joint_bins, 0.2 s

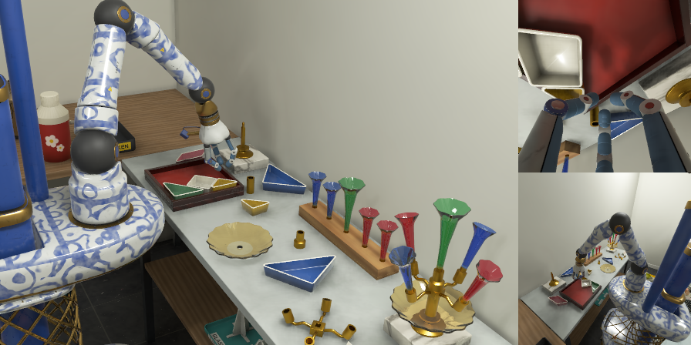R joints -60 31 -43 119 33 27 -26, 476 169 82, 26 -1 -97, 90 37 23, 19, tips 0 -18 147, 15 9 146, -16 9 147. Torso joints 492. Base. Camera -284 -1325 893, 46 77 -45, 87 -50 3

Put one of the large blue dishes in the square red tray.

161 130 146 120 164 123 131 35 128 128 128 128 128 128 128 128 128 128 128 128 128
